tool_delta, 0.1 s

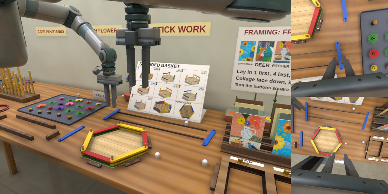R -24 158 600, 0 100 0, 88 0 -48, 36. L -188 372 966, 0 100 0, -90 0 44, 28. Base. Camera 440, 0 32 95, 100 1 0

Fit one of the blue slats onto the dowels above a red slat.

R500500500 L496501511500499500504 B500500500
